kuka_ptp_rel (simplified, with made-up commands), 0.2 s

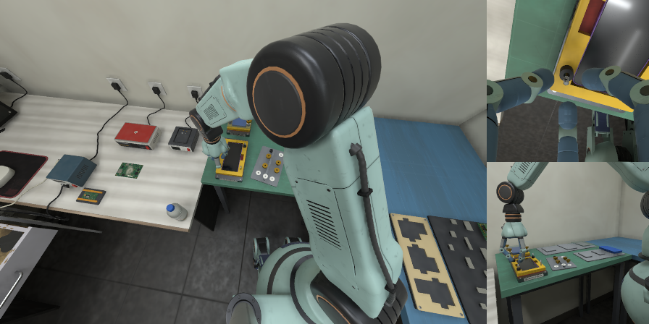R joints -38 31 100 -8 42 153, 385 315 904, 0 0 -100, -34 -94 0, 29, tips 0 -22 147, 19 11 146, -20 11 147. Torso joints 271. Base. Camera 39 210 1503, 49 0 -87, -1 -100 0

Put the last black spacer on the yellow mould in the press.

PTP_REL {A1 2.59, A2 -1.54, A3 1.29, A4 0.71, A5 0.11, A6 -20.66}
GRIP(29.4)
